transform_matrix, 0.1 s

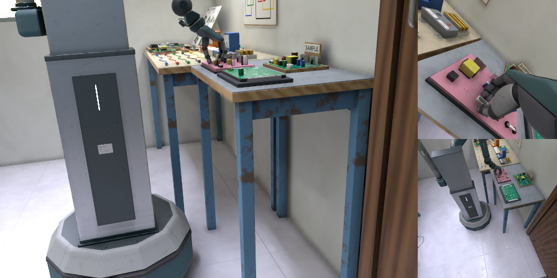R 58 -446 835, 0 0 -100, -4 -100 0, 18, tips 15 30 125, 24 63 125, 6 63 125. Base. Camera -1368 -69 993, 92 -22 -31, -25 -97 -6
matrix: 0.999 -0.039 0.001 0.058 -0.039 -0.999 0.004 -0.446 0.001 -0.004 -1.000 0.835; gripper: 0.018; thumb: 0.015 0.030 0.125; index: 0.024 0.063 0.125; middle: 0.006 0.063 0.125
base: 0.000 0.000 0.000

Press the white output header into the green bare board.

matrix: 0.999 -0.038 0.002 0.061 -0.038 -0.999 0.004 -0.445 0.002 -0.004 -1.000 0.835; gripper: 0.008; thumb: 0.015 0.036 0.125; index: 0.024 0.059 0.125; middle: 0.006 0.058 0.125
